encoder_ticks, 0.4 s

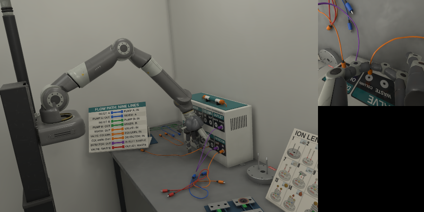R joints 0 58 -11 85 -28 31 -91, 723 -172 81, 18 -32 -93, -6 94 -34, 0, tips 0 -13 158, 30 102 173, 0 9 160, -30 102 173. Torso joints 960. Base. Camera 2 -1414 689, 36 90 -25, 91 -40 -11
2052,2702,1927,3016,1729,2401,1013,0,0,-13,158,30,102,173,0,9,160,-30,102,173,960,0,0,2048

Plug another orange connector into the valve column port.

2057,2709,1933,2991,1726,2421,1000,0,0,-11,156,30,103,173,0,4,158,-30,103,173,960,0,0,2048
